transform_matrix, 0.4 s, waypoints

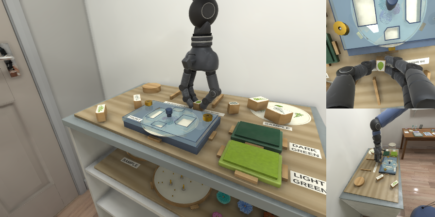R 791 -363 53, 0 0 -100, 15 99 0, 17, tips 0 -21 176, 15 19 178, -15 19 178. Camera 321 -587 276, 70 57 -43, 61 -79 -5
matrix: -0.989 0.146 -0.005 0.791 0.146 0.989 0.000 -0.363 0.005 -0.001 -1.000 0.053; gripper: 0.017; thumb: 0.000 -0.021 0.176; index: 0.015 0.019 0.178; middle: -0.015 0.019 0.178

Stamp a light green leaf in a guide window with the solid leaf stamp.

matrix: -0.996 0.088 -0.004 0.782 0.088 0.996 0.001 -0.375 0.004 0.001 -1.000 0.105; gripper: 0.003; thumb: 0.000 0.009 0.161; index: 0.015 -0.005 0.167; middle: -0.015 -0.003 0.168
